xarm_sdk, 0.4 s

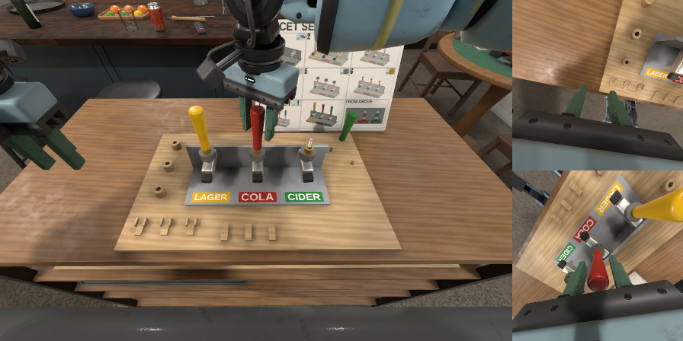R 496 -5 182, 0 1 -100, 58 82 1, 41. L 404 316 192, 0 0 -100, 0 -100 0, 40. Base. Head 0 51. Camera 185 0 438, 63 0 -78, 0 -100 0
right.set_servo_cartesian([496.3, -4.6, 182.5, 179.7, -0.2, 144.8])
right.set_gripper_position(318)
left.set_servo_cartesian([404.4, 316.2, 191.5, 179.9, -0.2, -0.1])
left.set_gripper_position(307)
base.move(0.0, 0.0, 0.0)
head.move(-0.1, 51.0)

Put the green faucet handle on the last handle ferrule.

right.set_servo_cartesian([496.3, -4.7, 205.6, 179.7, -0.2, 144.7])
left.set_servo_cartesian([404.4, 316.3, 191.4, 179.8, -0.2, 0.0])
